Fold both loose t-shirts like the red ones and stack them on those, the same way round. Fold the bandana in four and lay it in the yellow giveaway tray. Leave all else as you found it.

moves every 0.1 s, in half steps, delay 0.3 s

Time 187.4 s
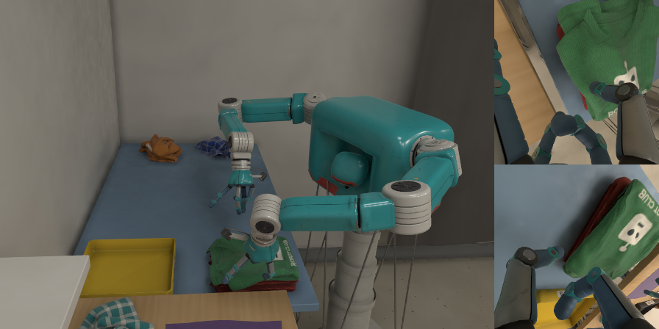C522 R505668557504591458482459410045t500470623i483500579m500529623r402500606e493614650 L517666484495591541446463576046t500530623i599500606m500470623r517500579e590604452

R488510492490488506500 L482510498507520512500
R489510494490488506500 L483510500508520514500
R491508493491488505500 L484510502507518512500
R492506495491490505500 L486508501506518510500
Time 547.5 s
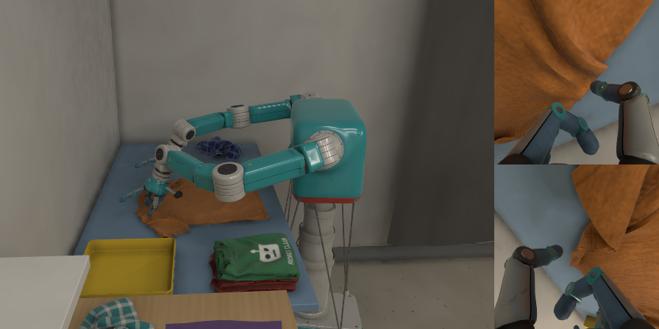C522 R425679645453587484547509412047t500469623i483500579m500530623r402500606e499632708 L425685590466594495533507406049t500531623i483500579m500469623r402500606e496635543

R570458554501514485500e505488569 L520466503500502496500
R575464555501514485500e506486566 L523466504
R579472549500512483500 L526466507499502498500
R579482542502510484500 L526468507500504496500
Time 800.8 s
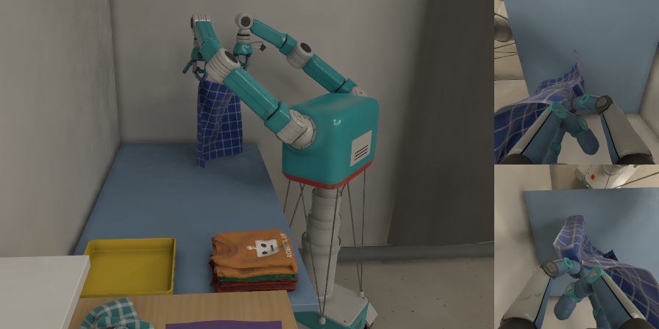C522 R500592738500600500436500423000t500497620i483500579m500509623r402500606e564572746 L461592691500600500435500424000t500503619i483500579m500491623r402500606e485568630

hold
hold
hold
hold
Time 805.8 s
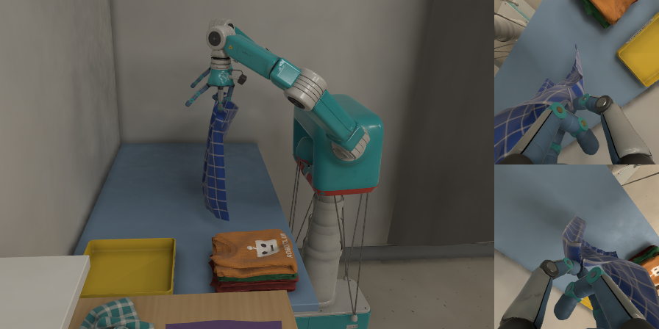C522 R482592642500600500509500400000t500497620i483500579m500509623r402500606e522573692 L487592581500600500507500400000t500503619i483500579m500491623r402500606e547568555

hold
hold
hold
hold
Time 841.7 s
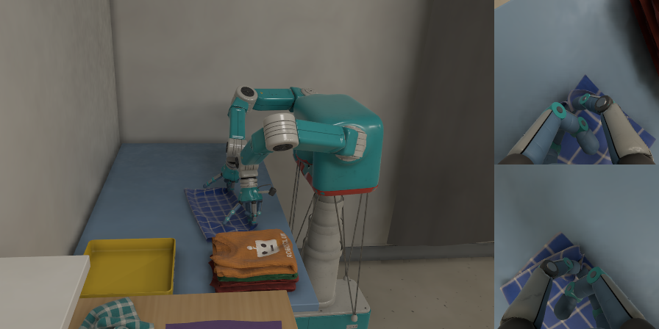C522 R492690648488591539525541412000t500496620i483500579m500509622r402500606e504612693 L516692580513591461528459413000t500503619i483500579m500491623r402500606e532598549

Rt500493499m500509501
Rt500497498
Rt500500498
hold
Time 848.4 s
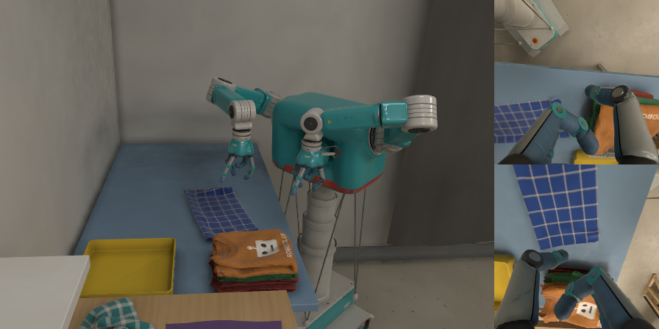C522 R503647580500600500584500445033t500477623i483500579m500523623r402500606e483595650 L557647565500600500584500445033t500523623i483500579m500477623r402500606e625580544

R489504494499510503500 L484506508500508500500 B500500500
R476514483498520505500 L465514516499518503500
R469522480498524505500 L453522518497524503500
R461528477497528508500 L446528521498528505500
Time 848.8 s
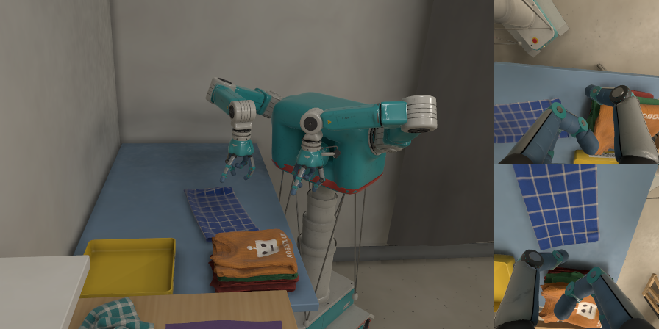C522 R503647580500600500584500445033t500477623i483500579m500523623r402500606e483595650 L557647565500600500584500445033t500523623i483500579m500477623r402500606e625580544

R459536473497532508500 L440536523500530504500
R459542471495534508500 L437542525498532505500e431524510
R459550473494532507500 L438550524498530505500e432524513
R460554475494530507500 L438554524496528506500e434534513
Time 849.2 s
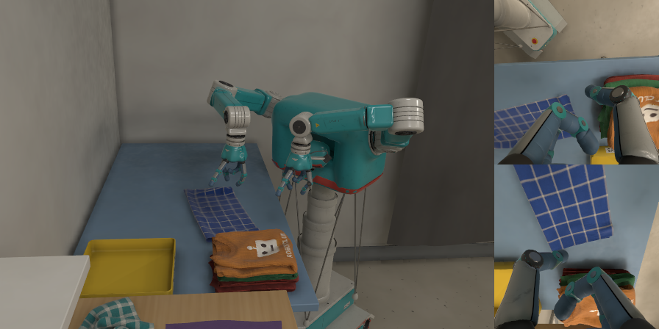C522 R496652576496600499573502431033t500477623i483500579m500523623r402500606e484598648 L548652568498600499573500432033t500523623i483500579m500477623r402500606e614583544

R463558478496526506500 L442558522496526506500e438542511
R469560480496524506500 L448560520498526505500e443542514
R475560484495520504500 L455562517498522505500
R479560489497516503500 L461562515497518503500
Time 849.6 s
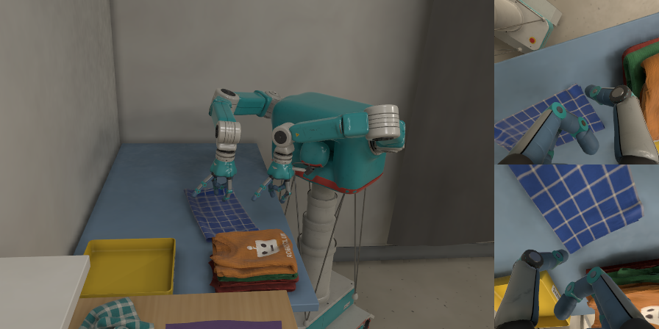C522 R486665569489599497551503414033t500477623i483500579m500523623r402500606e488607642 L532665574494600497554501416033t500523623i483500579m500477623r402500606e596591547

R484558491497512503500 L466558513497514503500
R487556494499510503500 L472554511498512505500
R490550497499506503500 L479548508498508505500
R495540498498504501500 L485540506499506503500
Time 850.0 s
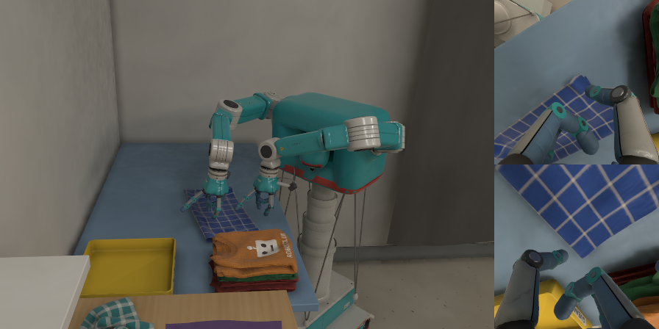C522 R480677566486599496540502408033t500477623i483500579m500523623r402500606e490615640 L523677577491600497541501409033t500523623i483500579m500477623r402500606e588598549

R497522499 L493520505
hold
L503496501
hold
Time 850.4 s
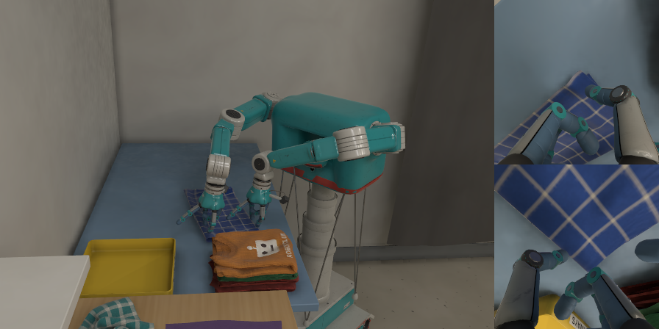C522 R478688565485599496535502406033t500477623i483500579m500523623r402500606e493623638 L518688579489599497535501406033t500523623i483500579m500477623r402500606e583606551

R501498502 L500500500
R503512501501500502500 L497510499498500501500
R503524501 L497520499e491508505
R503524501 L498520501
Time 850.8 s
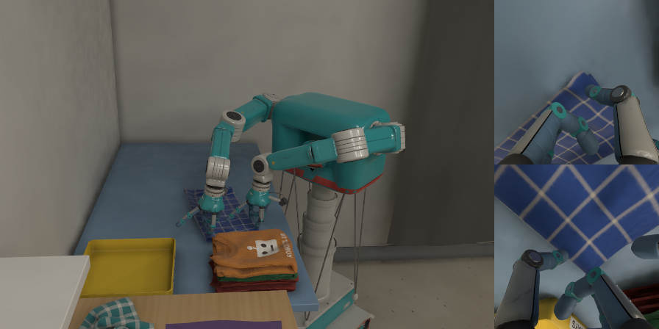C522 R478689565485599496535502406033t500477623i483500579m500523623r402500606e493623638 L517689579489599497534501406033t500523623i483500579m500477623r402500606e583607551

R501516502 L499514503
R501508502 L501506502
hold
hold
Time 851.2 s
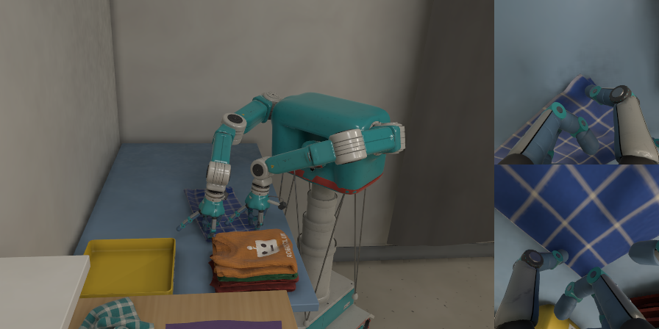C522 R478694565484599496535502406032t500477623i483500579m500523623r402500606e494627637 L517693579488599496535500406033t500523623i483500579m500477623r402500606e581609552

hold
hold
R501498502 L501500502
hold
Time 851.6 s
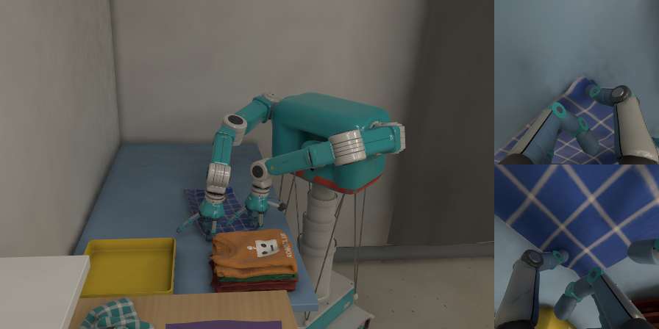C522 R478695565484599496535502406031t500477623i483500579m500522623r402500606e495627637 L517694579488599496534500406033t500523623i483500579m500477623r402500606e581609552

hold
Lt500495500m500505500
hold
hold
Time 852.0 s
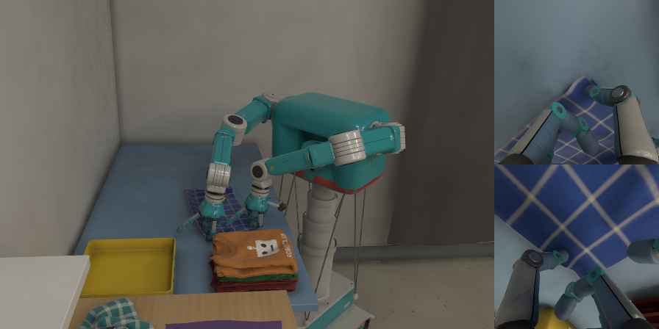C522 R478695565484599496535502406031t500477623i483500579m500522623r402500606e495627637 L517694579488599496535500406033t500523623i483500579m500477623r402500606e581609552

hold
hold
hold
hold
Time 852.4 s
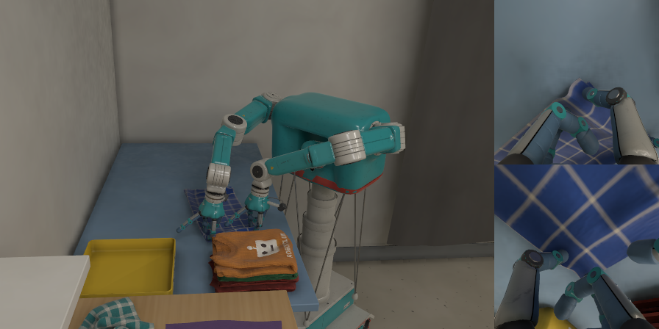C522 R478695565484599496535502406031t500477623i483500579m500522623r402500606e495627637 L517694579488599496535500406024t500518623i483500579m500481623r402500606e581609552

hold
Lt500500499
Lt500498499
Lt500498498
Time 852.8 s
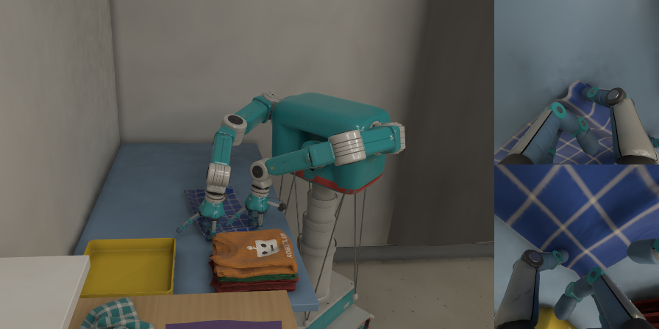C522 R478695565484599496535502406031t500477623i483500579m500522623r402500606e495627637 L517694579488599496535500406023t500518623i483500579m500482623r402500606e581609552

hold
hold
L502498499
Rt500505500m500496500 Lt500499500
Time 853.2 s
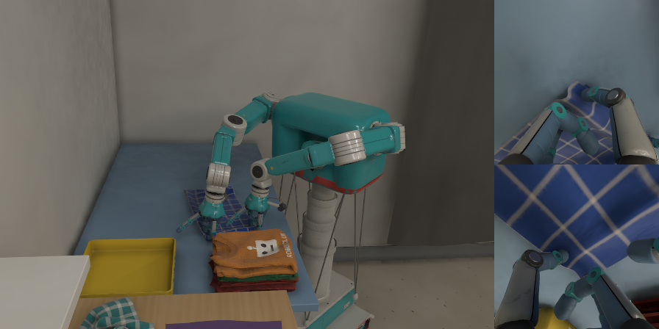C522 R478695565484599496535502406031t500477623i483500579m500522623r402500606e495627637 L517694579488599496535500406021t500516621i483500579m500482623r402500606e581609552

hold
hold
hold
R503498501
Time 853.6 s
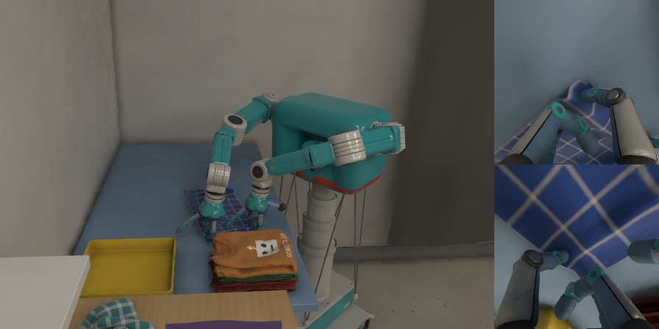C522 R478695565484599496535502406030t500478623i483500579m500521623r402500606e495627637 L517694579488599496535500406020t500515621i483500579m500482623r402500606e581609552

Rm500500501
hold
hold
hold
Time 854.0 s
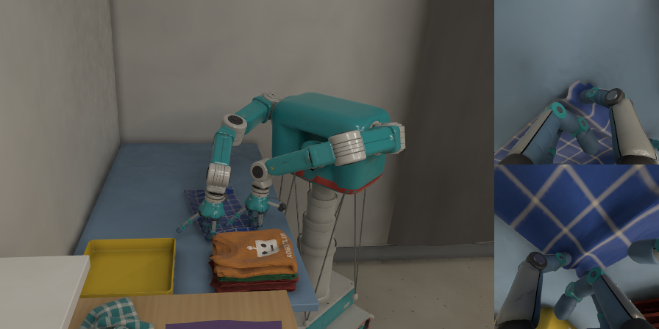C522 R478695565484599496535502406023t500482623i483500579m500518622r402500606e495627637 L517694579488599496535500406019t500515621i483500579m500482623r402500606e581609552

Rt500502498
Rt500503498
hold
hold
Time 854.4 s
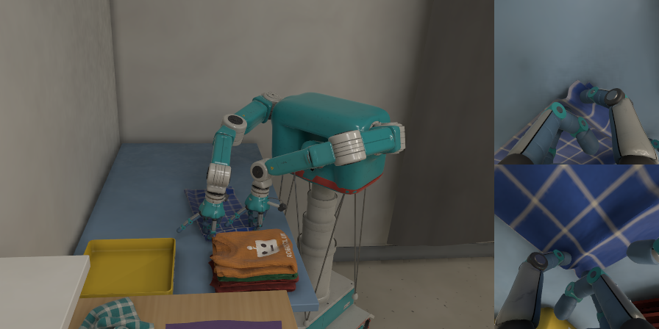C522 R478695565484599496535502406022t500482623i483500579m500518623r402500606e495627637 L517694579488599496535500406019t500515621i483500579m500482623r402500606e581609552

hold
hold
Lt500486498m500508500
hold
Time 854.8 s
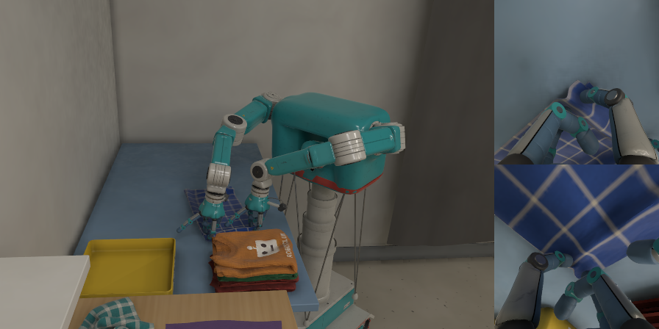C522 R478695565484599496535502406019t500485621i483500579m500517623r402500606e495627637 L517694579488599496535500406019t500515621i483500579m500482623r402500606e581609552

Lt500488498m500509499
Lt500495499m500511497
Lm500512496
Lt500498498m500512495
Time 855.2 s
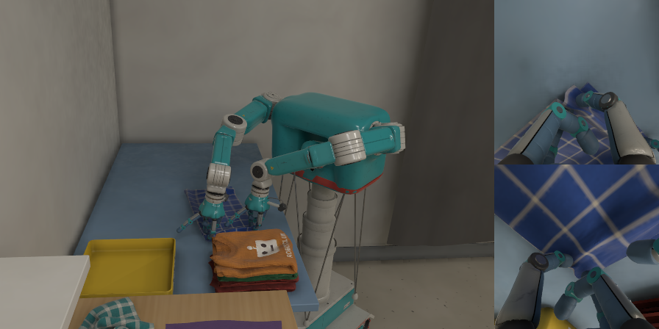C522 R478695565484599496535502406019t500485621i483500579m500518623r402500606e495627637 L517694579488599496535500406006t500505620i483500579m500486623r402500606e581609552

hold
Lt500497498m500510495
Lt500496498
hold
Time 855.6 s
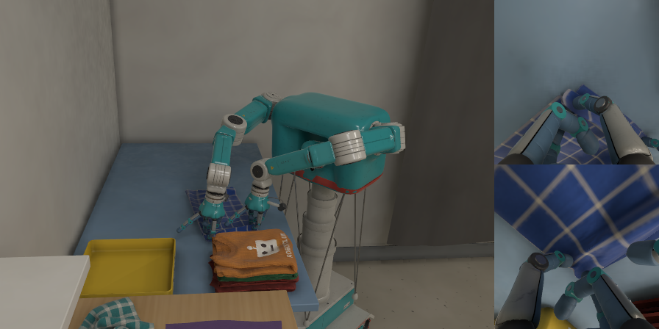C522 R478695565484599496535502406019t500485621i483500579m500518623r402500606e495627637 L517694579488599496535500406000t500503620i483500579m500489624r402500606e581609552

hold
Rt500514498m500491499
hold
Rt500512497m500491498
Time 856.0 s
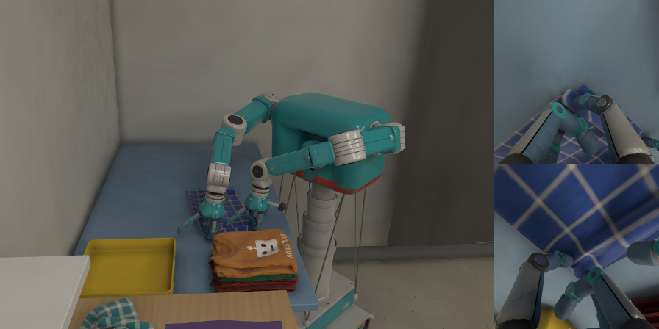C522 R478695565484599496535502406019t500485621i483500579m500517623r402500606e495627637 L517694579488599496535500406000t500503620i483500579m500490624r402500606e581609552

Rt500505498m500489496
Rt500503499m500490496
hold
hold
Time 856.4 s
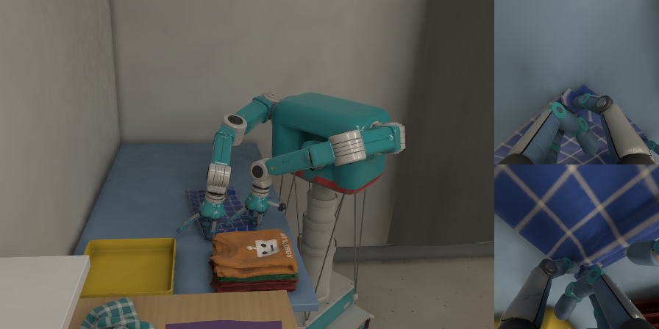C522 R478695565484599496535502406000t500497620i483500579m500511623r402500606e495627637 L517694579488599496535500406000t500503620i483500579m500490624r402500606e581609552

hold
hold
hold
hold
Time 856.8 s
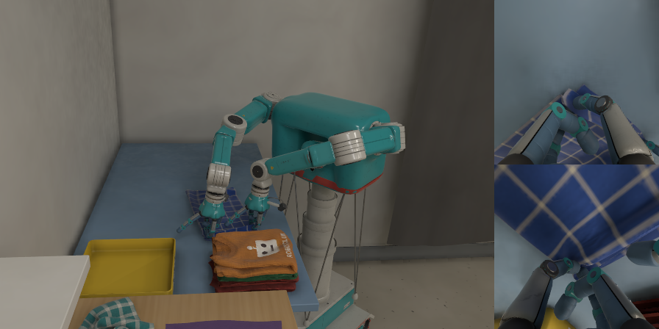C522 R478695565484599496535502406000t500496620i483500579m500509623r402500606e495627637 L517694579488599496535500406000t500503620i483500579m500490624r402500606e581609552

hold
R501488502 L503492501
R501476502e497482499 L503480501
R500462500e496474501 L501464502t500497498
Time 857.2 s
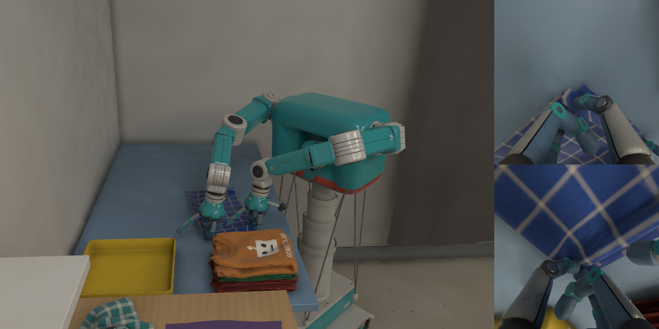C522 R478695565484599496535502406000t500496620i483500579m500509623r402500606e495627637 L517694579488599496535500406000t500503620i483500579m500490624r402500606e581609552

R501458502e494474500 L501456502
R501472502 L501472502
L500488500
R503496501
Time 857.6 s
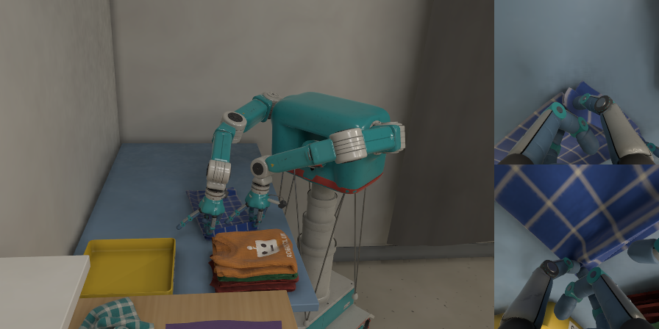C522 R478691565484599496535502406000t500496621i483500579m500509623r402500606e494624637 L517690579488599496535500406000t500503620i483500579m500490624r402500606e582607552

hold
hold
hold
hold
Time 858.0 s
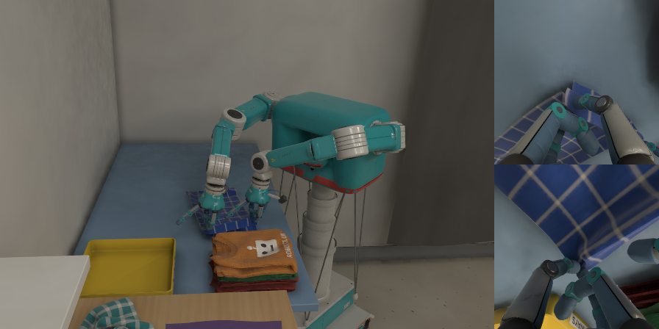C522 R478687565484599497535502406000t500496621i483500579m500509623r402500606e493621638 L517687579489599496535500406000t500503620i483500579m500490624r402500606e582605552

R498484505500502500500 L500484504
R497472510500504500500 L498470507498502501500
R497462514498506501500 L499460509498506501500
R496458517498506501500 L499456509500506500500
R494452517498508501500 L497452508500508500500
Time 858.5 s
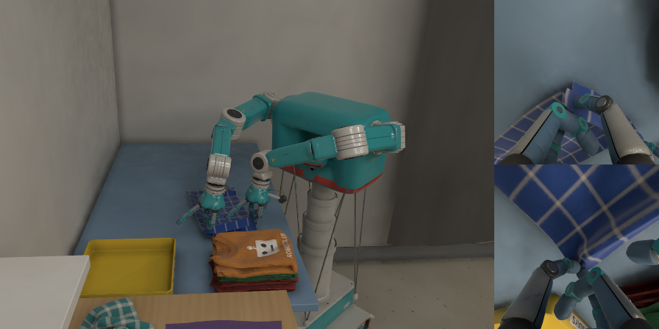C522 R478685565484599497534502406000t500496621i483500579m500509623r402500606e492619639 L517685579488599496534500406000t500503620i483500579m500490624r402500606e583603552

R494450517498510501500 L495448508500510500500
R493446520498512501500 L495444504500512500500
R492442524497512499500e477456524 L494440502498514501500e507472506
R489440528496516500500 L494438500498516501500e507468508
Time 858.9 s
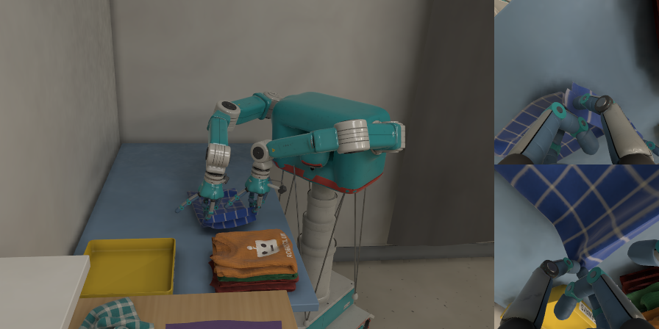C522 R476677568483599496528501404000t500496621i483500579m500509623r402500606e486612643 L516676580488599496529500404000t500503620i483500579m500490624r402500606e584599553

R487436533494520502500 L491434499498520501500
R486434536493524503500 L488432496497524503500
R487438533492524501500 L487436494495526504500
R492462523496516500500 L493460498497518503500
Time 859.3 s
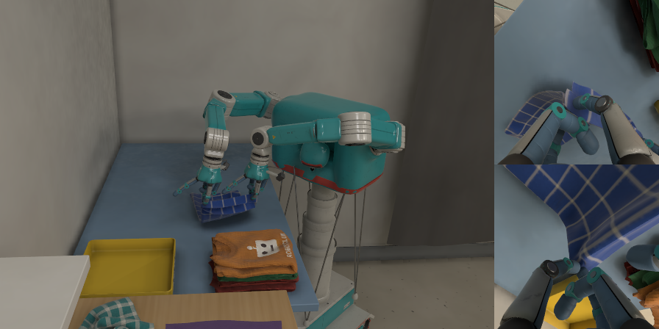C522 R474665574482598495518498402000t500496621i483500579m500509623r402500606e480603649 L514663581487599496518499402000t500503620i483500579m500490624r402500606e585593554

R497484510 L498484501
hold
hold
hold
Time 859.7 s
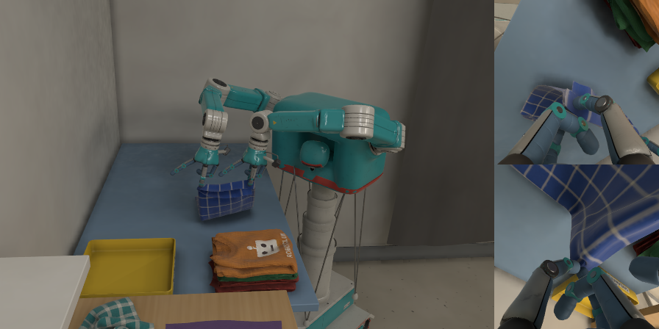C522 R472655579481598493504494400000t500496621i483500579m500509623r402500606e477597655 L512653580484599496503497400000t500503620i483500579m500490624r402500606e586590554

hold
hold
hold
hold
hold
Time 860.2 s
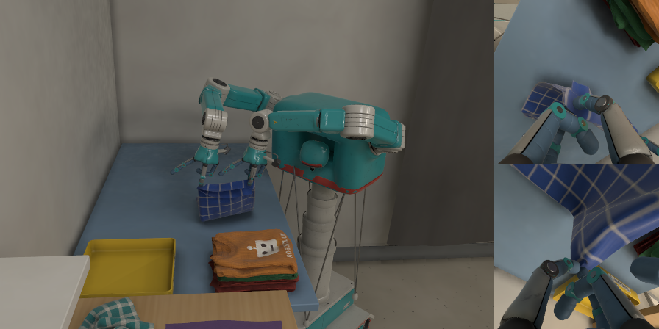C522 R472655579481598494504494400000t500496621i483500579m500509623r402500606e477597655 L512653580484599497503497400000t500503620i483500579m500490624r402500606e586590554

R495470515494512502500 L490470497498514501500
R486442531490524502500 L481440495497528503500
R485428538489530500500e486454542 L478426493495534504500e499478513
R487430533489532498500 L479430491493532505500e499478513
R489430526489530498500 L480432488494530507500e496482512
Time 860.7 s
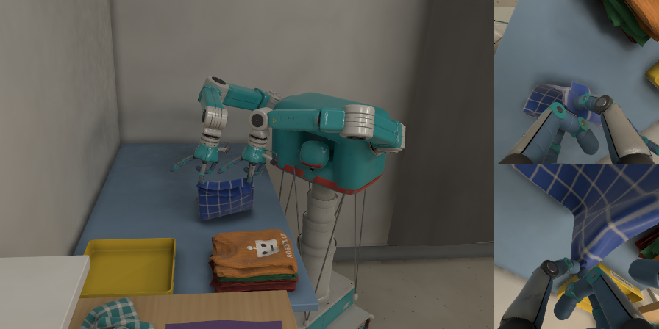C522 R471651581480598492498492400000t500496621i483500579m500509623r402500606e476596656 L510649579483599497496496400000t500503620i483500579m500490624r402500606e586590555

R490432523490528497500 L479432489494530507500e496484512
R491434521492528497500 L479434489491528505500
R494434517490528495500 L478434487491528505500
R494436517490528495500 L476440483493526505500
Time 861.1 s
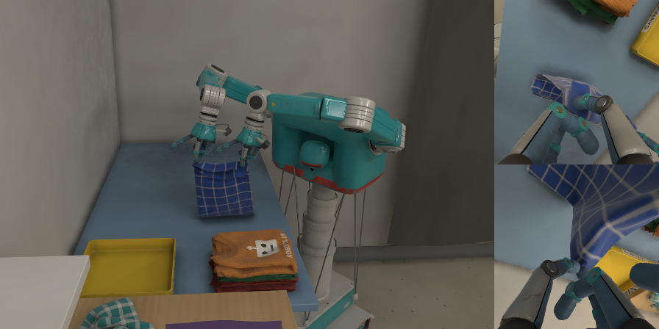C522 R467635588479597489473483405000t500496621i483500579m500509623r402500606e474585666 L505633576478598497470491405000t500503620i483500579m500490624r402500606e586585558

R494440517492526497500 L476442483494526507500
R493442516492524497500 L478444483492524507500
R496446512490522495500 L479448485491522505500
R495448510490522497500 L479452485493520505500
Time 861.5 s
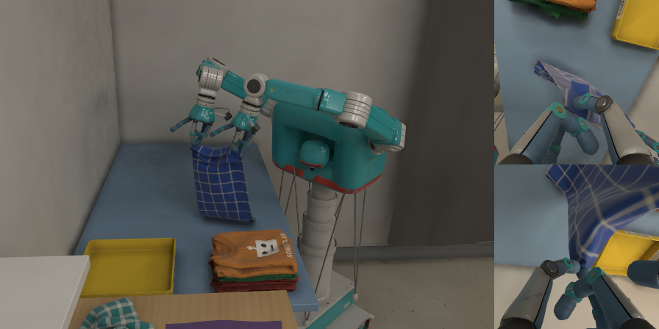C522 R465621592479597486453478414000t500496621i483500579m500509623r402500606e474580670 L499620573474596497452484414000t500503620i483500579m500490624r402500606e583583562

R497452510492520497500 L479454485493520505500
R498458507494518496500 L483460483493518505500
R498462507494516496500e510482505 L484464487493516505500
R500466504495514498500 L485468489493514505500
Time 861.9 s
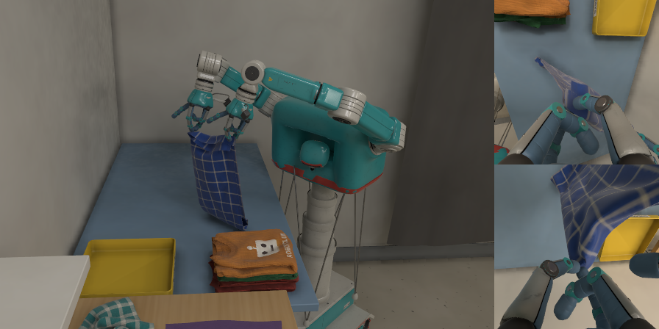C522 R464611594479596483440474425000t500496621i483500579m500509623r402500606e475576673 L494609569470595497440478423000t500503620i483500579m500490624r402500606e579581567

R501470504495512498500 L487472490495510504500
L493482494496506501500
R501492502498502501500
R501496502
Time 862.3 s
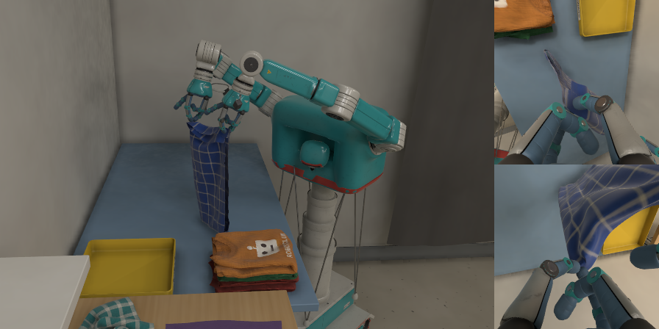C522 R464604594480596482431473433000t500496621i483500579m500509623r402500606e477573674 L491603566466594496433473431000t500503620i483500579m500490624r402500606e575580573

hold
hold
hold
hold
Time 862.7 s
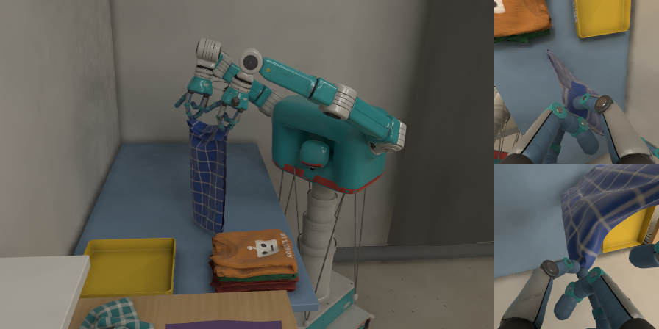C522 R464603594480596481431472434000t500496621i483500579m500509623r402500606e477573674 L490602566466594496432473432000t500503620i483500579m500490624r402500606e575580574

hold
hold
hold
hold
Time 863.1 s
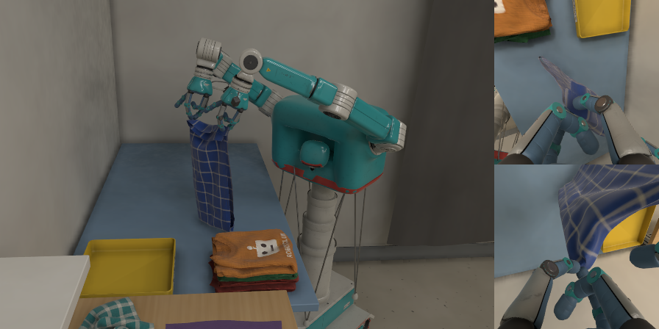C522 R464603594479596481431472434000t500496621i483500579m500509623r402500606e477573674 L490602566466594496432473432000t500503620i483500579m500490624r402500606e575580574

hold
hold
hold
hold
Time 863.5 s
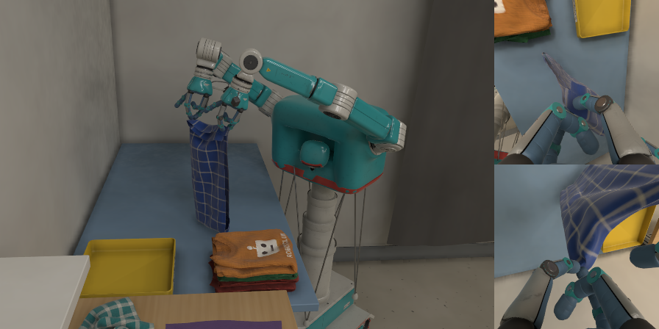C522 R464603594480596481431472434000t500496621i483500579m500509623r402500606e477573674 L490602566466594496432473432000t500503620i483500579m500490624r402500606e575580574

hold
hold
hold
hold
